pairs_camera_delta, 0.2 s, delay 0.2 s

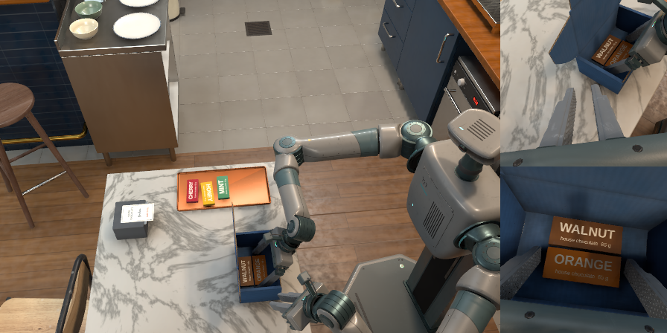R 30 347 1580, -49 61 63, -9 -75 65, 124. L 80 380 1309, -46 18 87, 68 -56 48, 24. Base. Camera 1439, -1 -66 -75

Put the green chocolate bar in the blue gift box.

R: position x=+0 y=-51 z=-56 | L: position x=+0 y=+0 z=+0 rotation rx=-0.1 ry=+0.0 rz=+0.0 | base forward=+0 left=+0 turn_left=+0.0
